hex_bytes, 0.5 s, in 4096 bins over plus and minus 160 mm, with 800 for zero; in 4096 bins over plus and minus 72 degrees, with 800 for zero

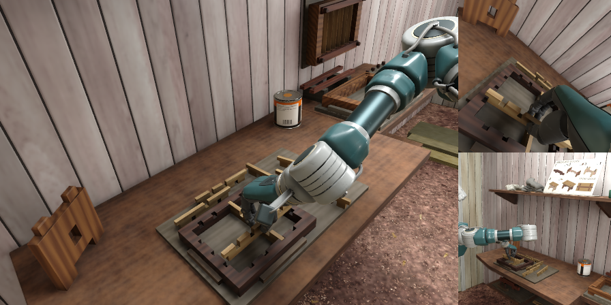R 21 468 439, -4 100 7, -67 -8 74, 5, tips 15 38 124, 24 58 125, 7 58 125, -10 42 56, -22 42 51. Base. Camera 544, -5 55 83, 100 9 0

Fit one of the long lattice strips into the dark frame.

7EF7F589B8107F87D2FFF800800800800800800800800800800800800800800800800800800
